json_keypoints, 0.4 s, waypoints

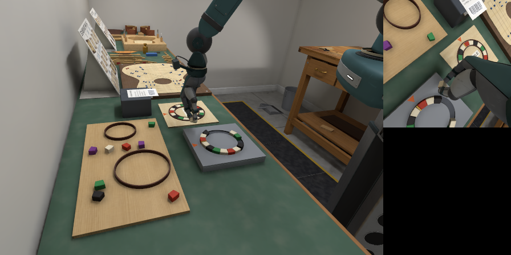R 556 119 73, -39 45 -80, 55 -59 -59, 5, tips 15 33 124, 16 61 125, 7 45 64. Base. Camera 376 767 429, 23 -83 -51, -95 -31 6
{"arm": {"points": [603.4, 66.0, 169.1, 549.2, 126.8, 80.1, 563.0, 112.0, 65.2], "thumb": [15.4, 32.9, 123.8], "index": [15.5, 61.5, 125.1], "middle": [6.7, 44.6, 64.0]}, "base": [0.0, 0.0, 0.000]}

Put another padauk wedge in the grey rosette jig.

{"arm": {"points": [528.9, 57.4, 165.5, 491.9, 131.5, 78.2, 491.3, 115.1, 66.8], "thumb": [15.2, 38.8, 122.6], "index": [16.4, 55.4, 123.5], "middle": [6.7, 44.6, 63.9]}, "base": [0.1, 0.0, 0.000]}
